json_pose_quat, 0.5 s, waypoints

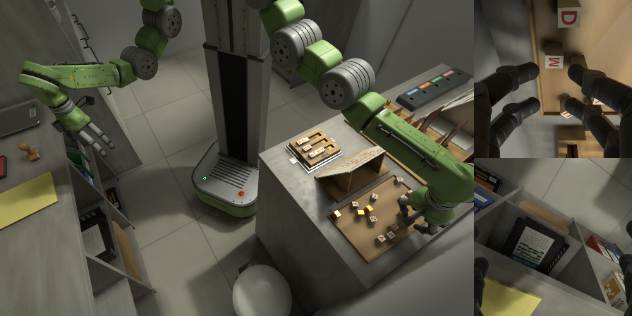R 503 -251 120, 0 0 -100, 0 100 0, 126, tips 18 -74 147, 18 74 147, -18 74 147, -18 -74 147. L 279 767 59, -22 15 -96, -58 -81 0, 25, tips 18 20 147, 18 -20 147, -18 -20 146, -18 20 147. Base. Camera 750 458 736, -52 -30 -80, -45 89 -4
{"right": {"position": [0.503, -0.251, 0.120], "rotation": [0.001, 0.000, -1.000, 0.000], "gripper": 0.126, "thumb": [0.018, -0.074, 0.147], "index": [0.018, 0.074, 0.147], "middle": [-0.018, 0.074, 0.147], "ring": [-0.018, -0.074, 0.147]}, "left": {"position": [0.279, 0.767, 0.059], "rotation": [0.040, -0.943, 0.303, 0.127], "gripper": 0.025, "thumb": [0.018, 0.020, 0.147], "index": [0.018, -0.020, 0.147], "middle": [-0.018, -0.020, 0.146], "ring": [-0.018, 0.020, 0.147]}, "base": [0.000, 0.000, 0.000]}

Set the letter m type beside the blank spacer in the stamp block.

{"right": {"position": [0.503, -0.251, 0.119], "rotation": [0.000, 0.000, -1.000, 0.000]}, "left": {"position": [0.280, 0.765, 0.041], "thumb": [0.018, 0.021, 0.147], "middle": [-0.018, -0.019, 0.146]}}
